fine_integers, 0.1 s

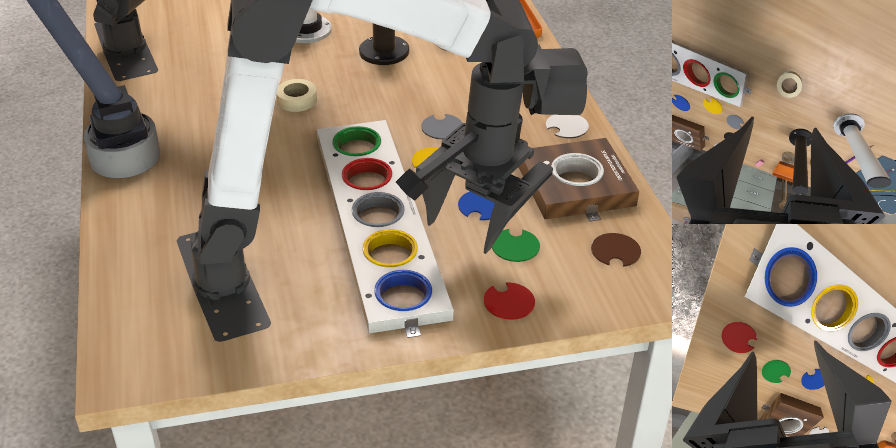R 330 -403 73, -5 4 -100, -53 84 6, 75. L 266 45 178, 12 -12 -99, 2 99 -11, 75. Camera -92 -1248 889, 23 72 -65, 94 -34 -5
33012,-40301,7256,8626,-29794,-750,7500,26581,4497,17827,177,30155,-1737,7500

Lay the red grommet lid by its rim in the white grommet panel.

34882,-43904,4941,12265,-28519,-806,7500,26394,4983,17379,389,30259,-1558,7500
